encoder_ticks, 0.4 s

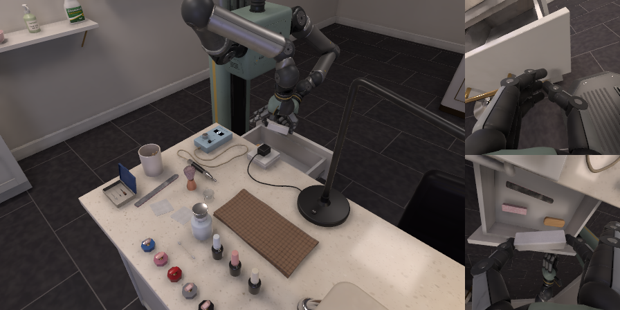R joints -31 136 30 124 -55 37 -45, 408 -267 230, -16 12 -98, -92 -38 10, 78, tips 0 -53 145, 23 99 133, 0 43 147, -23 100 132. L joints 22 54 -73 135 -25 -17 100, 249 -45 52, 4 -86 -50, -91 18 -38, 0, tips 0 8 145, 23 -2 146, 0 -6 147, -23 -2 146. Torso joints 513. Camera 979 -1064 904, -55 53 -64, 71 71 -1
1700,3601,2385,3458,1421,2465,1540,78,0,-53,145,23,99,133,0,43,147,-23,100,132,2298,2660,1217,3587,1763,1857,3184,0,0,8,145,23,-2,146,0,-6,147,-23,-2,146,513

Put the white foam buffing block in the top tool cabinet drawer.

1540,3608,2430,3490,1477,2324,1499,63,0,-50,145,23,101,130,0,38,147,-23,101,130,2297,2660,1217,3588,1763,1858,3183,0,0,6,144,23,-2,146,0,-3,146,-23,-2,146,513
